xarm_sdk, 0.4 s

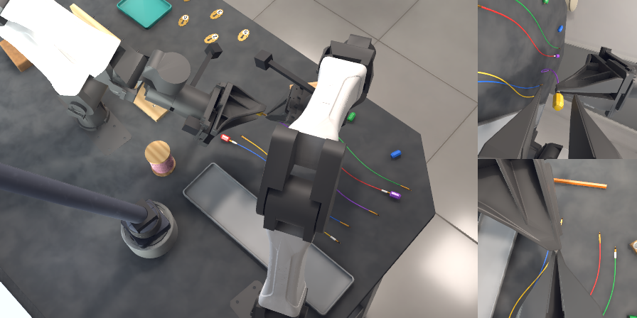R 297 -17 126, -30 44 -85, 84 54 -1, 2. L 283 9 129, 48 -77 -42, 21 -37 91, 36. Camera -44 -473 1073, 22 40 -89, 77 -64 -9
right.set_servo_cartesian([297.0, -16.8, 125.8, -179.2, -32.0, 122.5])
right.set_gripper_position(24)
left.set_servo_cartesian([282.8, 9.3, 128.8, 114.9, -0.8, 31.6])
left.set_gripper_position(407)

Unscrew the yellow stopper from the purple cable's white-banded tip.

right.set_servo_cartesian([296.8, -16.9, 125.8, -179.1, -32.0, 122.6])
right.set_gripper_position(0)
left.set_servo_cartesian([281.0, 8.2, 129.9, 116.4, -20.9, 22.0])
left.set_gripper_position(101)
